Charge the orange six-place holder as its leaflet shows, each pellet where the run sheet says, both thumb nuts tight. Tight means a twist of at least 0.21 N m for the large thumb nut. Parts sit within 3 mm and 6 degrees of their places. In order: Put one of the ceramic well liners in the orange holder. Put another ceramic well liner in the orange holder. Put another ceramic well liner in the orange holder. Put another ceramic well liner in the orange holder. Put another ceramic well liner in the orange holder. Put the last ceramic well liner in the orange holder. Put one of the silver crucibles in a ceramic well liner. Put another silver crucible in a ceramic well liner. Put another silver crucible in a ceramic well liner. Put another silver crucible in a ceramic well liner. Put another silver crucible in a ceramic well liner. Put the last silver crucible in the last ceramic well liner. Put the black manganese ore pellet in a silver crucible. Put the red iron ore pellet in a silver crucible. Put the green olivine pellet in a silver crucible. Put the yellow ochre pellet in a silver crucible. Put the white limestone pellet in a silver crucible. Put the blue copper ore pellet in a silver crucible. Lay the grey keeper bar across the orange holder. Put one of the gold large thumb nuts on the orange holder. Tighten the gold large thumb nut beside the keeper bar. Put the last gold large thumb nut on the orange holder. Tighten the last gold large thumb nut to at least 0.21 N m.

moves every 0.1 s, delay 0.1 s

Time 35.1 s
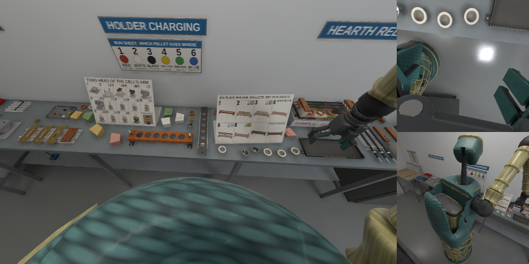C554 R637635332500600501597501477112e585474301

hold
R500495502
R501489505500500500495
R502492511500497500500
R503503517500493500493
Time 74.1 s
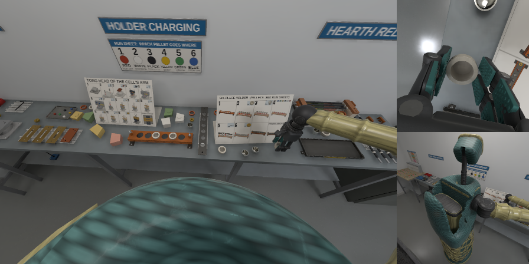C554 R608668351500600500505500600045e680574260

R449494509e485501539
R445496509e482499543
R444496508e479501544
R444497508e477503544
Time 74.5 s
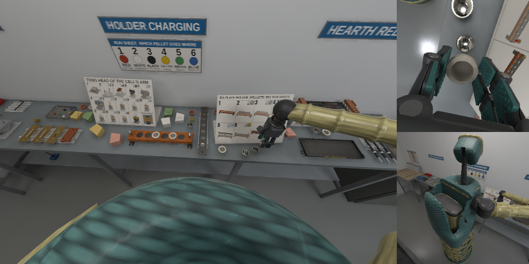C554 R586665354500600500505500600045e673574276

R445497508e475503543
R445497509e472501544
R445497509501500500500e470502543
R445498508e469504541
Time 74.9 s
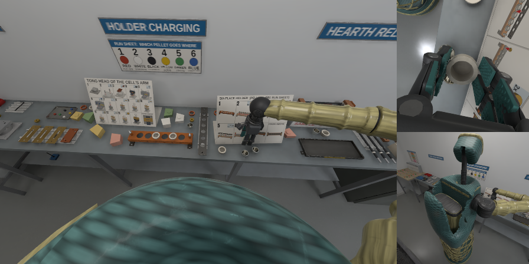C554 R560664358500600500505500600045e659575301

R445496508e465503541
R445497508e463502540
R444497508e460503539
R444496509e459501537
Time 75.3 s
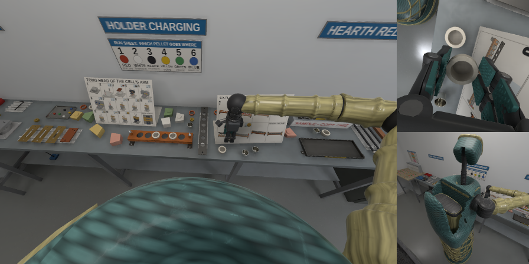C554 R536662362500600500505500600045e643576318

R445496508e458503534
R445497508e457503532
R445497508e455503530
R445497508e453505528
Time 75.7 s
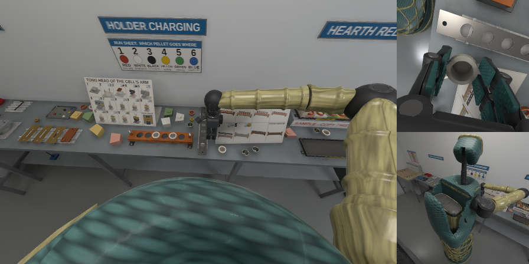C554 R515661365500600500505500600045e628576330

R445496508e454503525
R444497508e450504524
R445497508e451503521
R445498508e449502519
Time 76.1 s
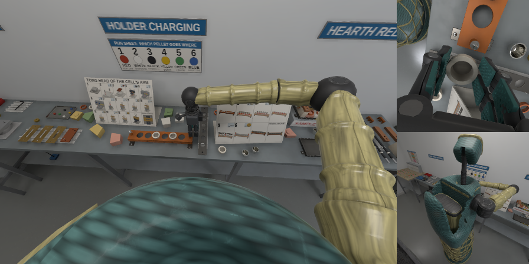C554 R488660369500600499505501600045e602579344

R445499508e450505516
R446501508e451507513
R448505507e450507511
R453509507e455508508
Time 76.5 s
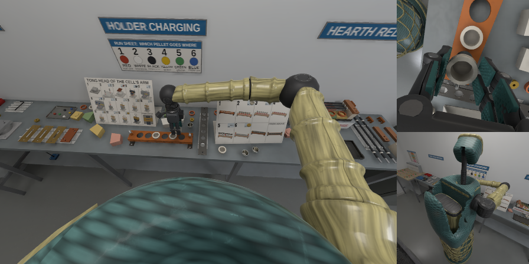C554 R467661373500600499505501600045e585581349

R460513506e462510505
R470516505e469510503
R478520503e477513501
R486521502e487514499
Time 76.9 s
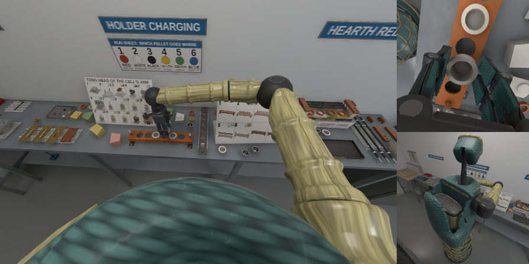C554 R451666375500600499505501600045e567584351

R493520501e492513499
R498513500501500500500
hold
hold
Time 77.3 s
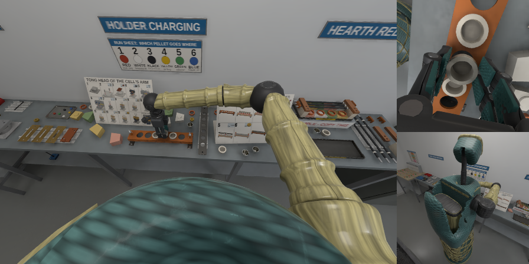C554 R448673375500600500505500600045e562589351

hold
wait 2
R501500500
hold
R501500500
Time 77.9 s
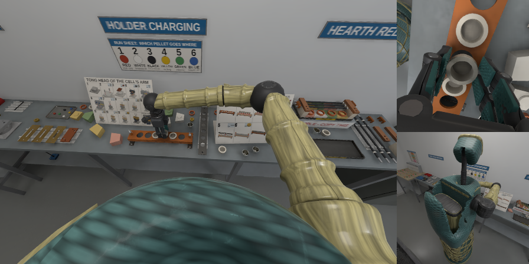C554 R449673375500600500505500600045e562589351

hold
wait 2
R499501500
R498503499
R498504499
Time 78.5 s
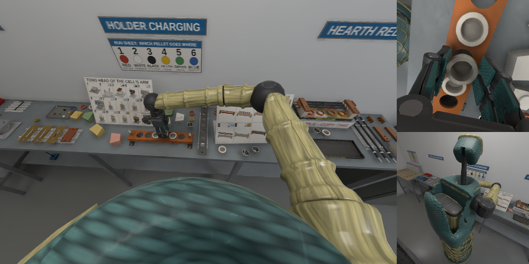C554 R449674376500600500505500600045e562589351

R498504499
R499505499
R500505500
R500505500
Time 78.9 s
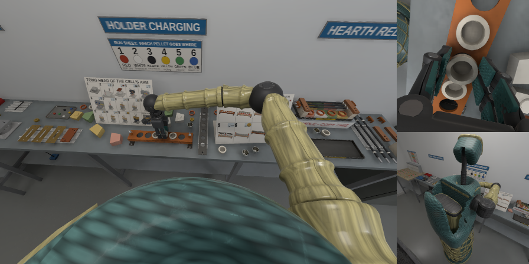C554 R448676375500600500505500600045e561590351

R500505500
R500505500e500506499
R500504500
R500505499
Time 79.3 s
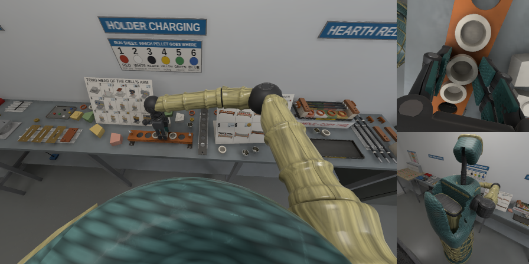C554 R448678375500600500505500600045e561592351

R500505499
R500503500
R500501500
hold
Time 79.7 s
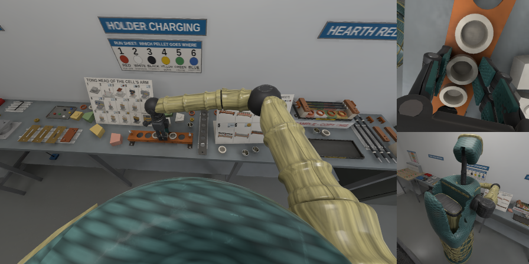C554 R448680375500600500505500600045e561593351

hold
R500501500500500500512
hold
hold
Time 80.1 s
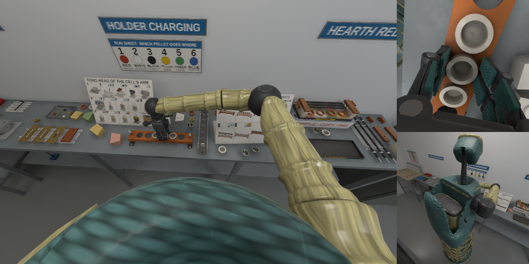C554 R448680375499600501505499600057e561593351

hold
R500493500
R501482500e503492501
R505473500500501500500e509488501
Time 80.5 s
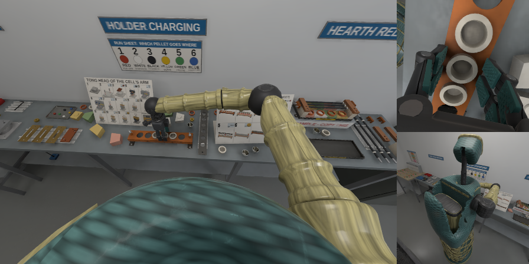C554 R448677375499600500505500600057e562591351

R510470499500502500500e514485501
R516471499500503500500
R522474499499505500500
R528479498499506500500e527488498
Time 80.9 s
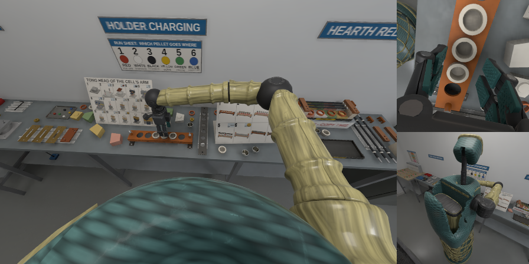C554 R453666375499600501509499600057e567586351

R533483498500506499500e533489496
R539488497500507499500e537491494
R545491498499508500500e544493491
R550495497499508500500e548495488
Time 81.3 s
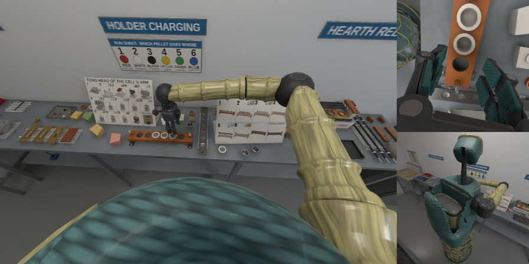C554 R471658374499600501521499598057e587580348

R553499497499509500500e548495486
R554501496499509499500e547497484
R555503496499509499500e548500481
R554502497500509500500e549498478
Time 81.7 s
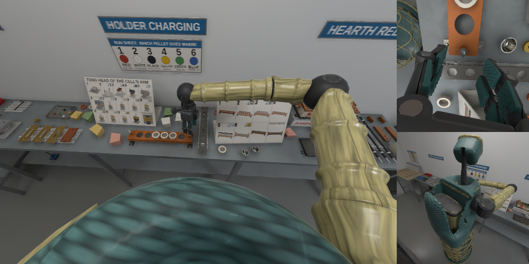C554 R494658372499600500533500594057e608578341

R555503497500510500500e548497476
R555503496500509499500e545498475
R555503496499509499500e544498473
R554503496499509499500e543498471
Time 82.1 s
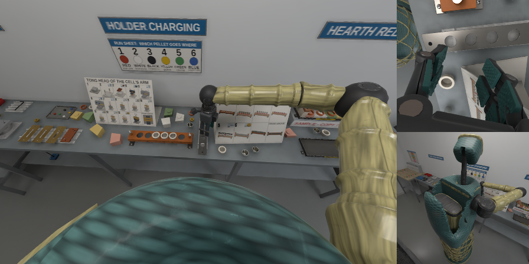C554 R518659371499600501546500589057e628577330

R554503497500509499500e542498469
R554502496500509500500e540498467
R554503496499509500500e538499466
R554502497499510499500e535498466
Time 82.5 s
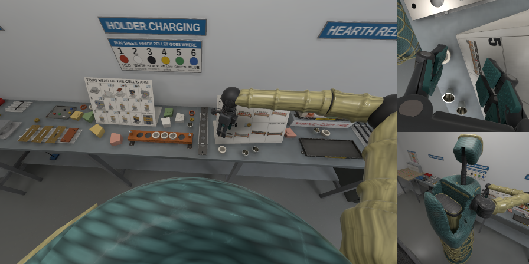C554 R539661369499600501557500582057e642577319

R554503497500509499500e533499465
R554503497500509499500e531499464
R554503496500509500500e530499463
R554502496500509500500e527497463
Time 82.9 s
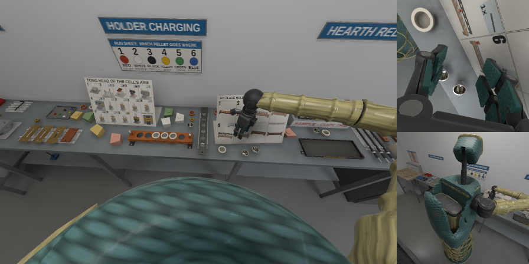C554 R565662368499600501569500573057e660577300

R555504495499510499500e526500462
R554500497500510499500e523498463
R554503496500509499500e521501463
R554503496500509500500e518500465
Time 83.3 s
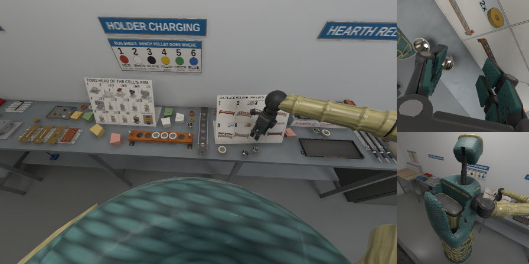C554 R590663366500600500579500562057e670576283

R553502496500509500500e517498465
R554502497500509499500e514499468
R554502497500509499500e513501468
R553503496500509500500e511501470
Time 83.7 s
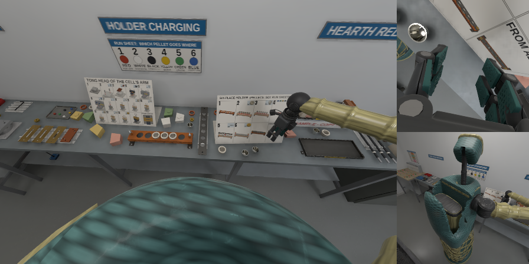C554 R613665364500600500586500551057e677577268

R553503496500509500500e510501471
R553502498500509499500e508498476
R554503500500509499500e506499480
R554502503500510499500e505501482
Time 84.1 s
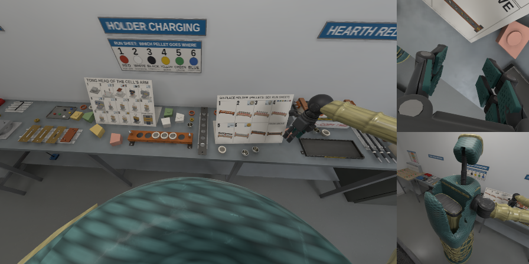C554 R637665364499600500592500538057e681576257

R553502505500510499500e503499489
R553503508500509499500e501502495
R552502511500509499500
R552503513500509499500
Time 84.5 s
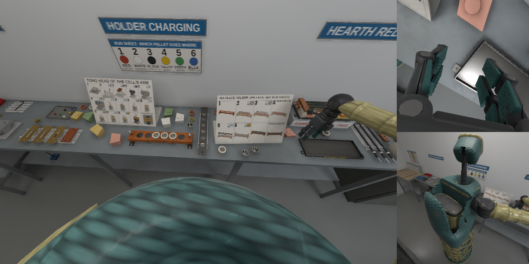C554 R661668367499600500597501525057e681577254

R550503516500509499500
R550502520501509499500e496503515
R548504523501509499500e494506520
R546506524500509499500e492509525
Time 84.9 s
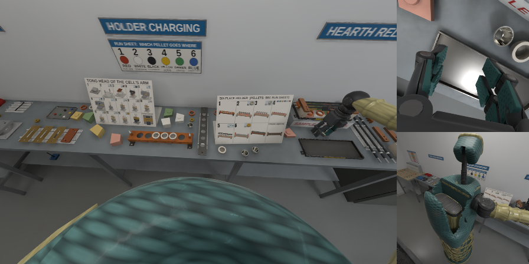C554 R683669375499600500599501511057e680579260

R545508525500509499500
R541511524501509499500
R534513521501508498500
R524515515501506498500
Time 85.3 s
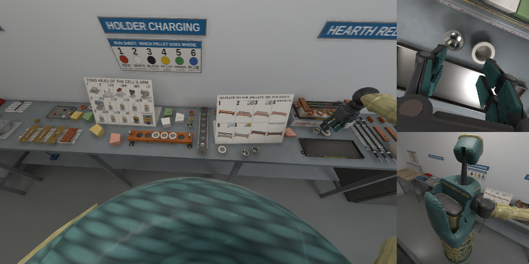C554 R701673384499600500600501498057e675582273

R513515510501503499500
R506513504500502499500
R501506502
hold
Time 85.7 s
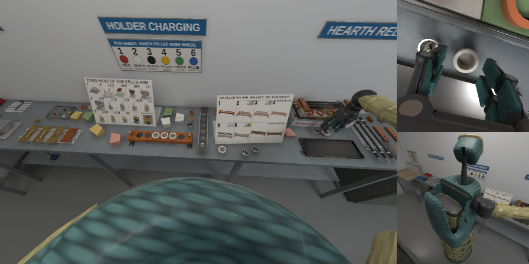C554 R706679387499600500600501494057e672585278

hold
hold
hold
hold
R498499500
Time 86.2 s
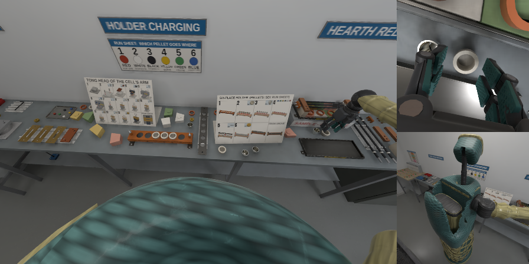C554 R706678387500600500600500494057e672584278

hold
hold
hold
R503509500
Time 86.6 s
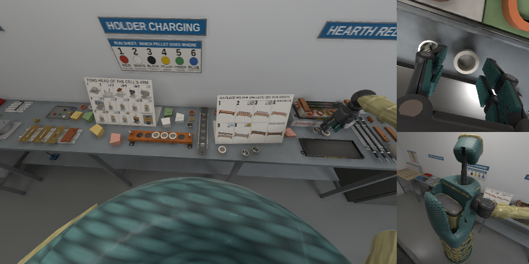C554 R705678387500600500600500494057e672584278

R506518499e496512504
R503522499e496514502
R500518499
R499510499
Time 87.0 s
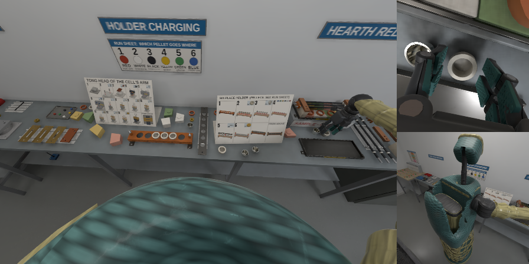C554 R707686387500600500600500494057e671588280

hold
hold
R499498500500500500483
hold
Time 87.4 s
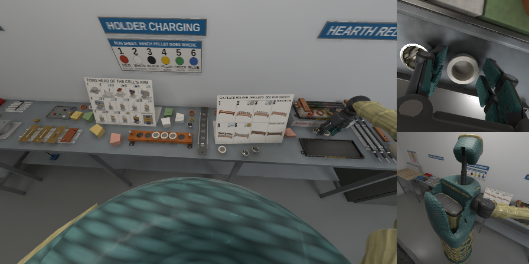C554 R707687387500600500600500494057e670590280

hold
hold
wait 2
R499488499
R497476499
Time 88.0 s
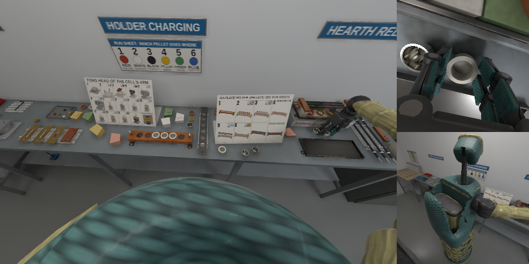C554 R707687387500600500600500494045e670590280

R492468496500498500500
R486469494500496500500e509485483
R481471491500495500500e510486478
R476474489500494500500e510486479
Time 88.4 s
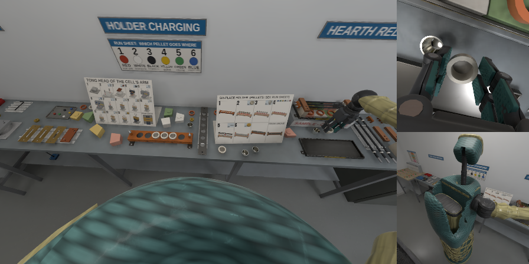C554 R703674385500600501600500498045e675582272

R471478487499493501500e509489478
R464481486499492501500
R457485486499491501500
R453487486499491501500
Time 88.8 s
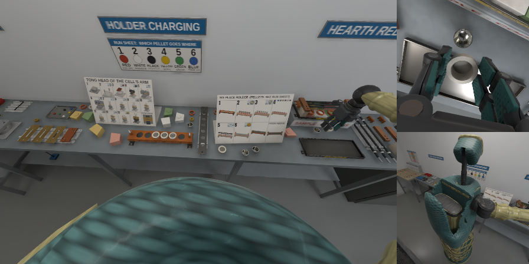C554 R690665379501600501600499509045e679576263

R449491487499490501500e504496487
R446495489500490501500e503498490
R444496492500490501500e501499496
R444496494499490501500e499498504
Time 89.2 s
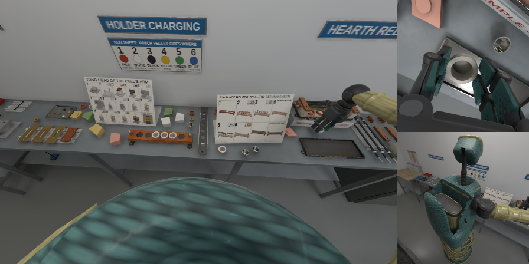C554 R671662375500600501598499522045e680575259

R445497496499490501500e498498507
R445497499500490501500e496500512
R444497500500490500500e495499516
R444497500500490500500e494498518
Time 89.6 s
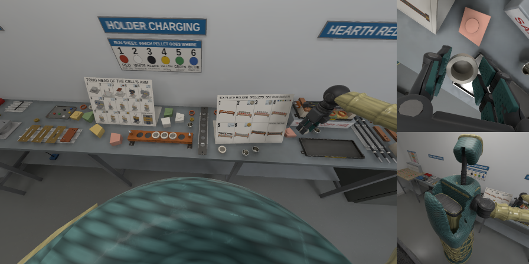C554 R647661373500600501593500536045e679575261

R445497500499490501500e493502519
R445496501499490501500
R446498501500490500500
R445497501500490500500e489500525
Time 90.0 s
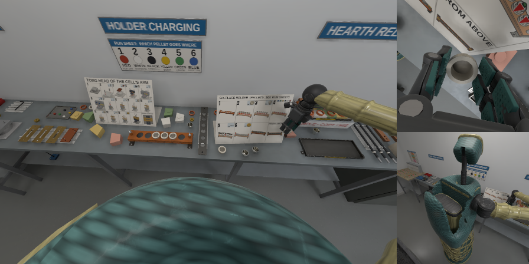C554 R620660373500600500586500551045e675574273

R445496500500490501500e488502526
R445497500500490501500e487500527
R445496501500490501500e484498531
R444497500500490500500e482499533
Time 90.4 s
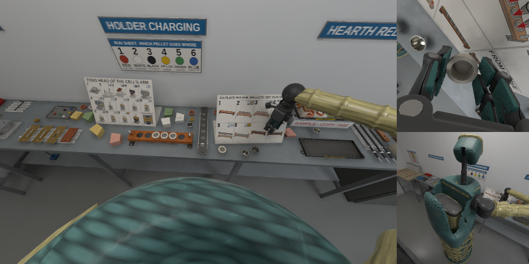C554 R597659373500600501577500564045e669574285

R445497500500490500500e481499533
R445496500500490501500e479500533
R446496501500490501500e477500534
R445497500500490501500e475501534
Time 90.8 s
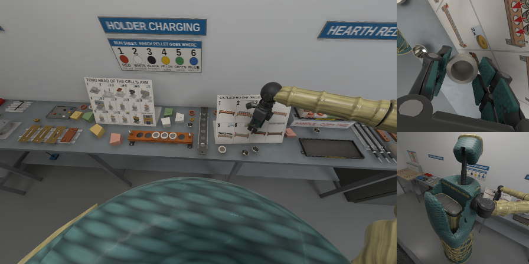C554 R576657373500600500568500573045e663573296

R445497500500490500500e473500535
R446497500500491500500e471500534
R446497501500491501500e469500533
R446497501500490501500e467502532
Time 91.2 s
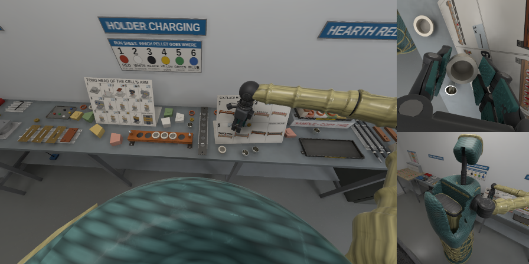C554 R553656373500600500557500582045e651573311

R445496500500490500500e465502532
R445496500500490500500e462500532
R445497500500490500500e461500530
R445498500500490501500e460501529
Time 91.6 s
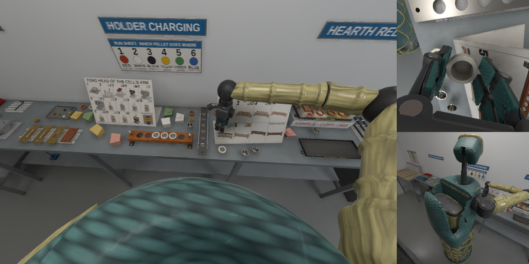C554 R526655374500600500542500591045e631573328

R446497500501490501500
R446498500501490501500
R446501500500490500500
R448504500500491500500
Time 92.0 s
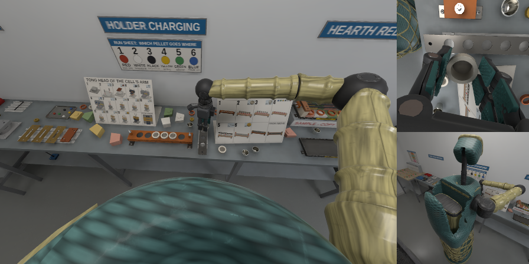C554 R505654374500600500530500595045e616572337

R453507500500492501500
R459510500500492501500
R466515500501493501500
R472519500501494500500
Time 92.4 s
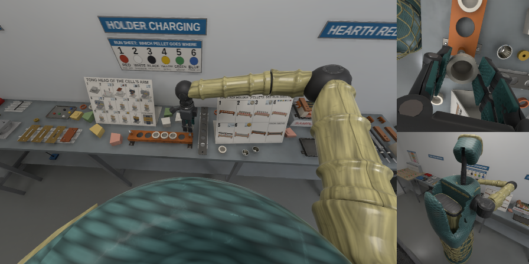C554 R483658374500600499516501599045e594572346

R478523500500494500500e485540503
R484524500500494501500e490542501
R492527499501496501500e493525500
R496522499501497500500e495513500
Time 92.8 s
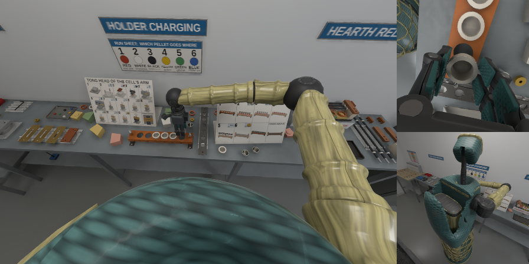C554 R475667374500600499508501600045e589583347

R498512499e497507500
R500504500
hold
hold
